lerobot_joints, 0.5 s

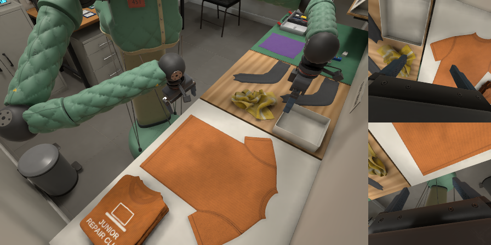R joints 60 34 -76 130 76 -89 75, 488 21 986, -14 22 -96, 27 -93 -26, 110. L joints 64 65 -65 115 80 -95 79, 688 379 1047, 0 0 -100, 53 -85 0, 110. Torso joints 773. Base. Camera 1057 -200 1586, -60 24 -77, 37 93 0
{"right_j1.pos": 59.8, "right_j2.pos": 34.5, "right_j3.pos": -76.0, "right_j4.pos": 130.4, "right_j5.pos": 76.1, "right_j6.pos": -89.3, "right_j7.pos": 74.6, "right_grip.pos": 100, "left_j1.pos": 63.6, "left_j2.pos": 64.6, "left_j3.pos": -64.7, "left_j4.pos": 114.6, "left_j5.pos": 80.1, "left_j6.pos": -95.1, "left_j7.pos": 78.9, "left_grip.pos": 100, "t1.pos": 772.8, "forward.pos": 0.0, "left.pos": 0.0, "turn_left.pos": 0.0}

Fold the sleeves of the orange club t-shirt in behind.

{"right_j1.pos": 66.7, "right_j2.pos": 28.3, "right_j3.pos": -83.3, "right_j4.pos": 131.0, "right_j5.pos": 74.7, "right_j6.pos": -92.7, "right_j7.pos": 75.2, "right_grip.pos": 100, "left_j1.pos": 63.7, "left_j2.pos": 64.6, "left_j3.pos": -64.7, "left_j4.pos": 114.7, "left_j5.pos": 80.1, "left_j6.pos": -95.2, "left_j7.pos": 79.0, "left_grip.pos": 100, "t1.pos": 772.5, "forward.pos": 0.1, "left.pos": 0.0, "turn_left.pos": 0.0}
